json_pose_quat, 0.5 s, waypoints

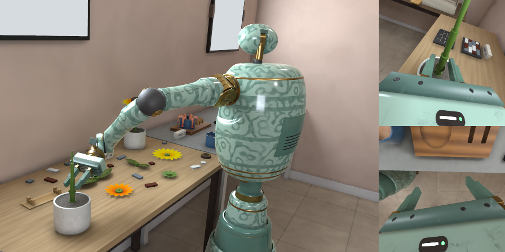R 405 -536 990, 0 0 -100, 49 -87 0, 110. L 201 763 960, -37 83 -42, 91 41 0, 32. Base. Camera -809 1314 1508, 65 -71 -28, -71 -69 9
{"right": {"position": [0.405, -0.536, 0.990], "rotation": [0.001, 0.967, 0.255, 0.000], "gripper": 0.110}, "left": {"position": [0.201, 0.763, 0.960], "rotation": [0.453, -0.456, -0.707, -0.294], "gripper": 0.032}, "base": [0.000, 0.000, 0.000]}

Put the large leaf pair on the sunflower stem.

{"right": {"position": [0.405, -0.536, 0.989]}, "left": {"position": [0.239, 0.693, 0.992], "rotation": [0.450, -0.458, -0.711, -0.288], "gripper": 0.035}}
